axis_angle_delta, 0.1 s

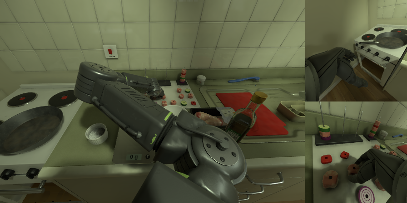R 416 -598 24, 39 -10 -92, -24 -97 0, 20, tips 13 16 105, 13 60 105, 6 36 62, -8 33 55, -18 33 50. L 459 295 211, 9 -46 -88, -98 -18 0, 72, tips 13 3 104, 18 -82 105, 4 -82 105, -11 -82 102, -23 -83 89. Base. Head -58 40. Camera 98 -71 498, 41 -65 -64, -85 -53 0

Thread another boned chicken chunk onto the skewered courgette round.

right position: 0.0 0.0 0.1; gripper: 1.4; thumb: 0.0 0.5 0.0; index: 0.0 -0.5 0.0; middle: 0.0 0.0 0.0; ring: 0.0 0.0 -0.1; little: 0.0 0.0 0.0
left position: 0.0 0.0 0.0; index: 0.0 0.0 0.0; middle: 0.0 -0.1 0.0; little: 0.0 0.0 0.0
base: 0.0 0.0 0.0
head: 0.1 0.0
